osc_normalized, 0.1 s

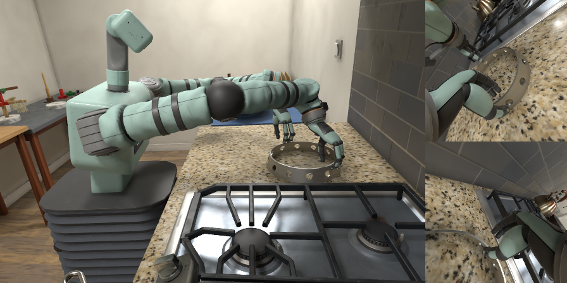R 666 -155 172, 0 0 -100, 42 -91 0, 30, tips 13 18 105, 17 61 105, 4 60 105. L 577 38 171, -1 0 -100, -42 91 1, 30, tips 12 -18 104, 18 -60 105, 3 -61 105. Base. Camera 388 -868 547, -5 92 -38, 100 2 -7

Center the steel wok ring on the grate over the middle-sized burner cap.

[-0.004, -0.001, -0.051, 0.000, 0.000, 0.000, 0.25, 0.000, 0.000, 0.000, 0.000, 0.000, 0.000, 0.000, 0.000, 0.000, 0.000, 0.001, -0.047, 0.000, 0.000, 0.000, 0.25, 0.000, 0.000, 0.000, 0.000, 0.000, 0.000, 0.000, 0.000, 0.000, 0.000, 0.000, 0.000]
